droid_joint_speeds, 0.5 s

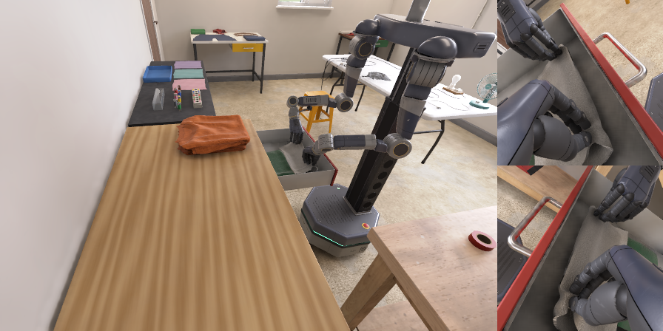R joints 13 5 1 79 35 -95 -99, 354 -168 736, -9 0 -100, 6 100 -1, 1, tips 15 39 124, 21 57 126, 3 55 126, -12 48 122, -28 50 110. L joints 48 11 -67 79 47 -77 -77, 352 49 736, -9 0 -100, -1 100 0, 1, tips 15 -38 124, 20 -54 126, 4 -55 125, -12 -48 122, -28 -50 109. Torso joints 635. Base. Camera 929 961 1507, -18 -76 -62, -98 21 4

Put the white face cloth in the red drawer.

[0.01, -0.09, 0.01, -0.13, -0.01, 0.16, -0.15, 1.00, 0.000, 0.000, 0.000, 0.000, 0.000, 0.000, 0.000, 0.000, 0.000, 0.000, 0.000, 0.000, 0.000, 0.000, 0.000, 0.11, -0.16, 0.01, -0.13, -0.12, 0.08, -0.20, 1.00, 0.000, 0.000, 0.000, 0.000, 0.000, 0.000, 0.000, 0.000, 0.000, 0.000, 0.000, 0.000, 0.000, 0.000, 0.000, 0.000, 0.000, 0.000, 0.000]
